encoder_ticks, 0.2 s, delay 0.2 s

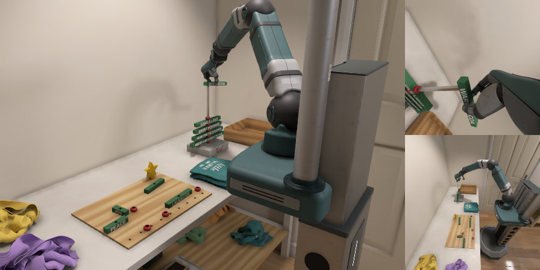R joints 37 36 80 14 -43, 626 -442 1083, 1 -52 -85, 100 -7 5, 7, tips 16 32 124, 16 62 125, 7 45 63. Torso joints 647. Base. Camera -283 837 1371, 57 -75 -33, -80 -61 0
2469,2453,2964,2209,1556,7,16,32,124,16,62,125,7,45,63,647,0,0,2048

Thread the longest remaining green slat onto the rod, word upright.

2440,2404,3013,2212,1553,0,16,42,121,17,52,122,7,45,63,647,0,0,2048
